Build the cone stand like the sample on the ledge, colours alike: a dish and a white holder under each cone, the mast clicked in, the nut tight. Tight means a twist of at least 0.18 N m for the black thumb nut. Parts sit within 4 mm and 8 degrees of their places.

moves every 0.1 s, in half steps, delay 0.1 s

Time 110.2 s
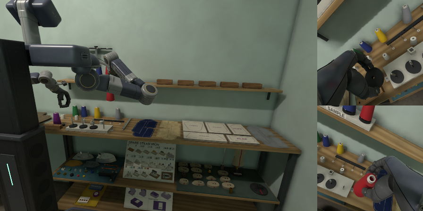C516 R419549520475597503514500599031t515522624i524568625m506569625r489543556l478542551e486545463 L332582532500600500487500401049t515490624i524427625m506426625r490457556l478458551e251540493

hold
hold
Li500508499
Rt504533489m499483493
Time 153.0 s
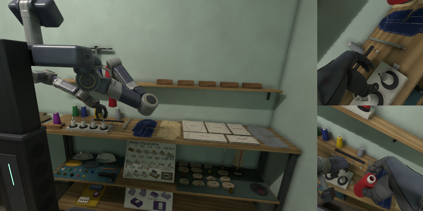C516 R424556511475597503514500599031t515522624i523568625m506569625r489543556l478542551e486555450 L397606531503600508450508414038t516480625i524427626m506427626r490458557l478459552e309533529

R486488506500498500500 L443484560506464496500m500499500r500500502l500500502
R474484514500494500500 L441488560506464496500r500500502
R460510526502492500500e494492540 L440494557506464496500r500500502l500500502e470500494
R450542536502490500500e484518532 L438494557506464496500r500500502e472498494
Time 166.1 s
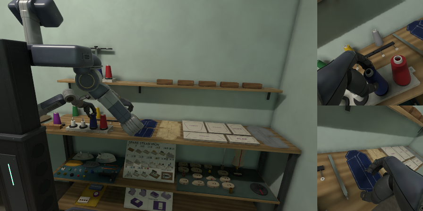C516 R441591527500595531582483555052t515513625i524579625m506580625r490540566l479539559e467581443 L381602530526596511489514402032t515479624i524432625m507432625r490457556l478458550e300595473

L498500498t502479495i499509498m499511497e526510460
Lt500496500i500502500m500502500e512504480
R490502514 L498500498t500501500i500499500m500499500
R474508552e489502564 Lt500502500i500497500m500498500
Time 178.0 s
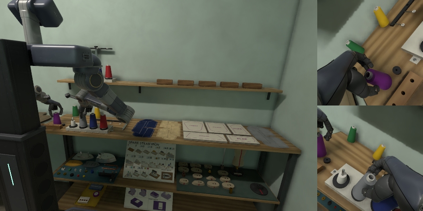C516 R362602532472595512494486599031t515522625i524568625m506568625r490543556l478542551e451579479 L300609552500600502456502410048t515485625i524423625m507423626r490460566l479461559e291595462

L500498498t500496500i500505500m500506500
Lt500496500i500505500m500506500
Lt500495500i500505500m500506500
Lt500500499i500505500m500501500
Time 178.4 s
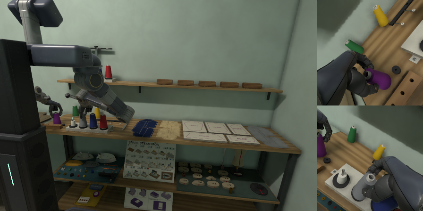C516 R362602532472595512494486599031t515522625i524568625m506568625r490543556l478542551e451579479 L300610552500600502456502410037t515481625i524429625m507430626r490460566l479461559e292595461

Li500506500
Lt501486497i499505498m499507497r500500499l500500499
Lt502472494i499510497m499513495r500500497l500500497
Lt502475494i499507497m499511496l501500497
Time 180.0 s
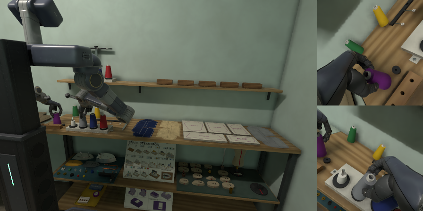C516 R362602532472595512494486599032t515521625i524568625m506568625r490543556l478542551e451579479 L300610552500600502456502410032t516479624i523432625m506432625r490459557l478459552e291595461

Rt500498500i500502500m500502500 L534440484500506500500i499511497r499499499
R502496498t500497500i500503500m500503500 L554436476500508500500t501474493i499512497m499514495
R510470494t500497500i500504500m500504500 L566440473498508500500t502470491i499513496m499515494r499499499
R518444492500498500500t500492500i500510500m500510500r500498504l500498504e512480518 L570446471498508500500t502467489i498515495m499517493e482488528
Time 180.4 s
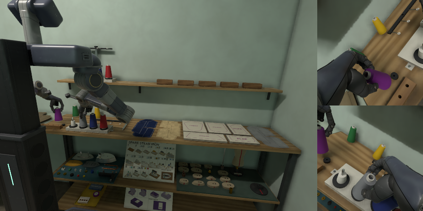C516 R362602532472595511494486599037t515518625i524571625m506570625r490543556l478542551e451579479 L307598549500600502452502412032t515479624i524432625m506432625r490458556l478458551e288593466

R530436490500490498500t500494500i500508500r500499504l500499503e530468516 L572450469500508500500t503466488e486488528
R542440490502480494500t500497500r500498507l501498506 L574454467500508498500m500518493e490488532
R556456494502472494500l501499504 L578460467500510498500t503466489
R564474499502466494500r500500504l500500503 L580468467500510500500
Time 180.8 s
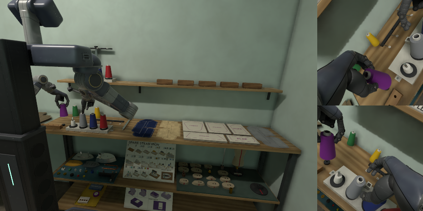C516 R368589530473596510486486598052t515512625i524580625m506579625r490541560l478540555e457573481 L323587543501600501447501415032t515479624i524433625m506432625r489457556l478458551e285591472

R566484501502466494500r500500502l500500502 L580486467500508500500
R564492501504466492500r500500502 L572504469500508500500
R562498503504466492500 L544508478
R560504505502464492500r500500502l501500501
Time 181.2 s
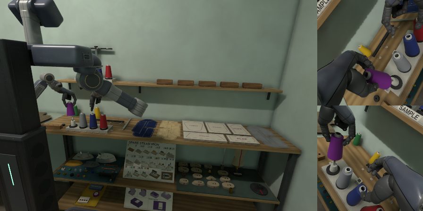C516 R382585530476597506461485591052t515513625i524580625m506580625r490541564l478539558e472565471 L340584536500600501441501419032t515479624i524433625m507432626r489457556l478458551e287590478

R558510506502464492500
R558514508502466492500
R560518511502466494500
R560524513502466494500e516482480 L500498498
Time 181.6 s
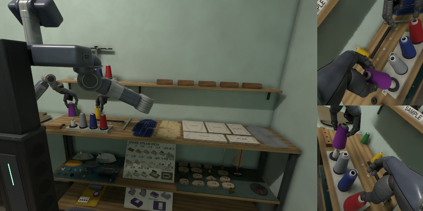C516 R396587532481598502438487577052t515513625i524580625m506580625r490541566l479539559e481557463 L342585535500600501441501419032t515479624i524433625m507432626r489457556l478458551e288591477

R560530515504464492500
R558536514504464492500
R558540516504466492500
R558544518502466492500
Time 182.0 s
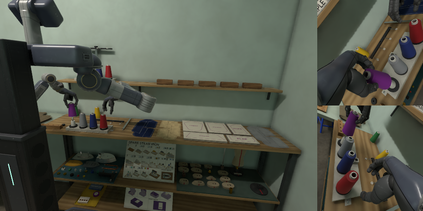C516 R408593535486599500422489561052t515513625i524580625m506580625r490541566l479539559e483555460 L342585535501600501441501419032t515479624i524433625m507432626r489457556l478458551e288591477

R558550520502464492500
R558554522504464492500
R556558524504464492500e486502536
R556564524504466492500e484500542
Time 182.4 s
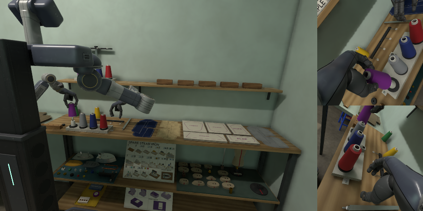C516 R421603539491600498408492539052t515513625i524580625m506580625r490541566l479539559e481558463 L342585535500600501441501419032t515479624i524433625m507432626r489457556l478458551e288591477

R554568524504466490500e478502546
R546568520504468492500e474504546
R526542512502480494500
hold
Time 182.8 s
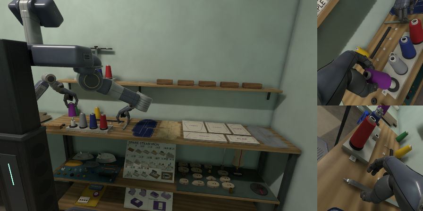C516 R434620546497600499401497511052t515513625i524580625m506580625r490541566l479539559e476558473 L342585535500600501441501419032t515479624i524433625m507432626r489457556l478458551e288591478

hold
R500498496
R500500498500500500500
hold
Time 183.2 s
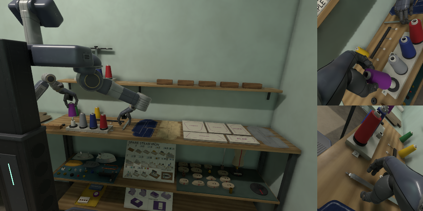C516 R436622546499600500400499508052t515513625i524580625m506580625r490541566l479539559e476558474 L342585535500600501441501419032t515479624i524433625m507432626r489457556l478458551e288591478

L498500500
hold
hold
hold
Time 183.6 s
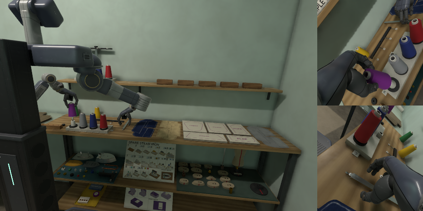C516 R436622546498600499400499508052t515513625i524580625m506580625r490541566l479539559e476558474 L342585535500600501441501419032t515479624i524433625m507432626r489457556l478458551e288591478

L498512494
L496528492t504466488m499518492
L496544494
L498552496
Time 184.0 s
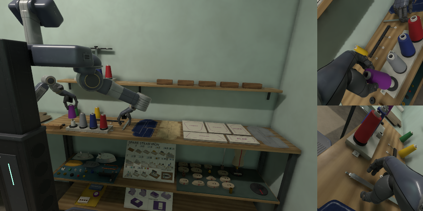C516 R436622546499600499400499508052t515513625i524580625m506580625r490541566l479539559e476558474 L341589534501600501441501419032t515479624i524433625m507432625r489457556l478458551e290593473

L498550496
L498542498
L498534498
L500526498
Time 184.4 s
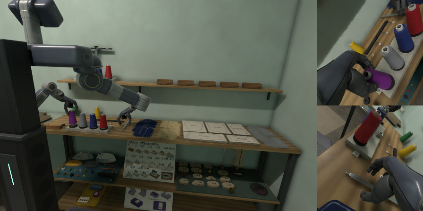C516 R436622546499600499400499508052t515513625i524580625m506580625r490541566l479539559e476558474 L341600534501600501441501419032t516479624i524432625m507432625r489457556l478458551e299597461

L500514498
hold
hold
R496518500502500500500t500504500i500496500m500496500
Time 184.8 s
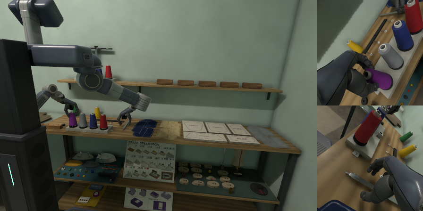C516 R436622546498600499400499508052t515513625i524580625m506580625r490541566l479539559e476558474 L341602534500600501441501419032t516479624i524432625m507432625r489457556l478458551e303598457

R496536502502498500500t500505500i500495500m500495500
R496528500i500495500
Rt500505500i500495500m500495500
Ri500495500m500495500
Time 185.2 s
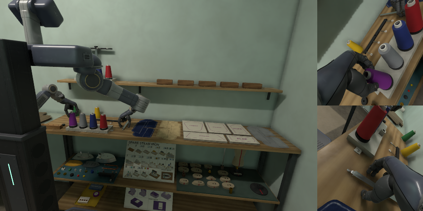C516 R435627547499600500400499507044t516516625i524575625m506575625r490541566l479539559e474561475 L341602534500600501441501419032t516479624i524432625m507432625r489457556l478458551e303598457

Rt499505500i500495500m500495500
Rt500506499i500495500m500495500
Ri500495500m500495500
Rt500506499i500495500m500495500
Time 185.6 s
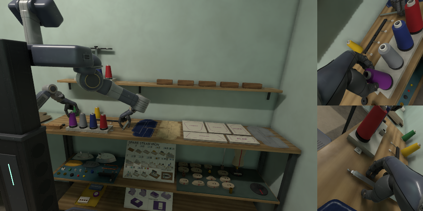C516 R436627547499600500400499507036t515518625i524570625m506570625r490541566l479539559e474560475 L341602534500600501441501419032t516479624i524432625m507432625r489457556l478458551e303598457

Rt500505500i500495500m500495500
Ri500495500m500495500
Rt500504500i500495500m500495500
Rt500505500i500495500m500495500
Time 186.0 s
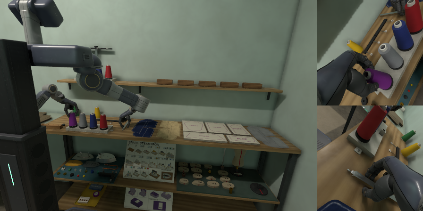C516 R435627547499600500400499507026t515523624i524563625m506564625r490541566l479539559e474561475 L341602534500600501441501419032t516479624i524432625m507432625r489457556l478458551e303598457

Rt500506500i500495500m500495500
Rt500506500i500495500m500495500
Rt500507500i500495500m500495500
Rt500507500i500494500m500495500
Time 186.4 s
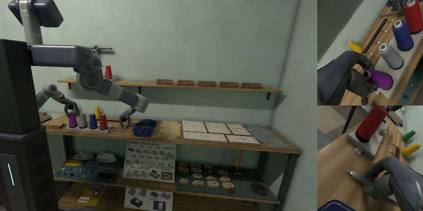C516 R435627547499600500400499507015t515527625i524557626m506557625r490541566l479539559e474560475 L341602534500600501441501419032t516479624i524432625m507432625r489457556l478458551e303598457

Rt500507500i500494500m500495500
Rt500509498i499497499m500497499
Rt502523492i497491496m500492495r500500497l500500498 Lt502466488
Rt504536484i496486492m499486491
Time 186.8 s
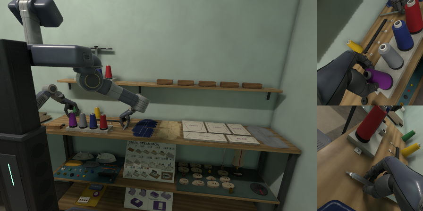C516 R435627547499600500400499507011t515528626i525553626m506554626r490541566l479539559e474560475 L341602534500600501441501419032t516479624i524432625m507432625r489457556l478458551e303598457

Rt505538482i496483491m499484490r500500497l501500497
Rt504538482i495481491m498482490r500500497
Rl501501498
Rr500500498l502497501
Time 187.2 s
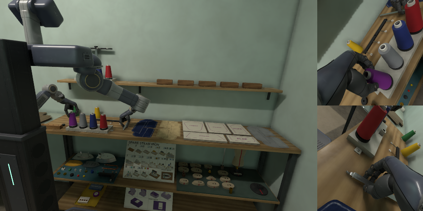C516 R435627547499600500400499507008t515531625i527553625m505554625r490541563l479539556e474561475 L341602534500600501441501419032t516479624i524432625m507432625r489457556l478458551e303598457

Ri494482492l502497501
hold
hold
Rt505537483
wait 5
R498480500498504504500 L498502498t500482496i499508498m499509497
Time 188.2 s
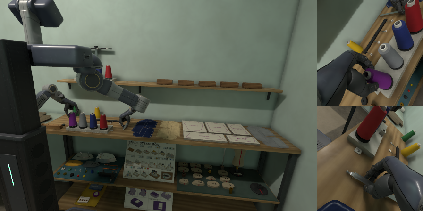C516 R435627547498600500400498507008t515531625i524554626m506554625r490540561l480537557e474561475 L341602534500600501441501419032t516479624i524432625m507432625r489457556l478458551e303598457

R496460500494508508500 Lt499500500i500501500m500501500
R488450500488514514500 Lt500502500i500499500m500499500
R480452500484518520500 L498496498t500502500i500497500m500497500
R474452502484520522500e500494504 L498472498t500502500i500496500m500496500e458490534
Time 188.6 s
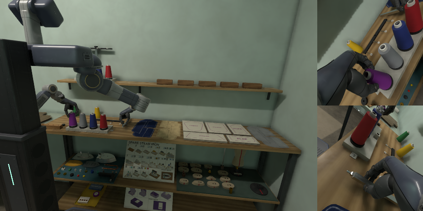C516 R434620546492600495401493513008t515531625i524554626m506554626r490540561l480537557e474560475 L341602534500600502441502419035t516481625i524432625m507431626r489457556l478458551e304598456

R472456502482522522500e502496502 L496448502t500506500i500492500m500491500r500501502l500501501e431480563
R472458500482522522500 L494444520500498500500t500507500i500491500m500491500r501503503l500500503
R470460500482522522500 L496454542498492500500t500504500r500502506l500501503
R468460500482522522500 L501488568498488500500t499501500r500501504l501503504
